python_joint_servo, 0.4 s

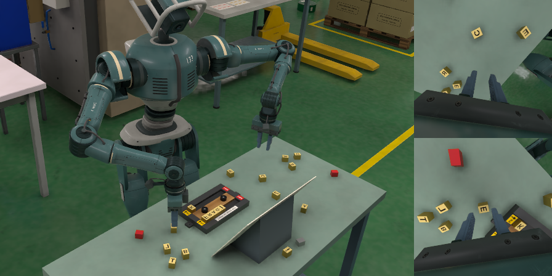R joints 70 39 -90 94 -106 78 -7, 465 -174 58, 0 1 -100, -90 45 0, 39. L joints 82 86 -105 133 73 -73 -6, 289 329 109, 0 -1 -100, -82 -57 1, 28. Torso joints 493. Base. Camera 1587 -788 1163, -72 46 -52, 51 86 6
right.servo_j([1.221, 0.687, -1.576, 1.643, -1.857, 1.354, -0.123])
right.gripper.move(0.039)
left.servo_j([1.429, 1.502, -1.838, 2.328, 1.281, -1.277, -0.102])
left.gripper.move(0.028)
torso.move(0.493)
base.move(0.000, 0.000, 0.000)

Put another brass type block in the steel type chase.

right.servo_j([1.205, 0.684, -1.580, 1.632, -1.866, 1.338, -0.118])
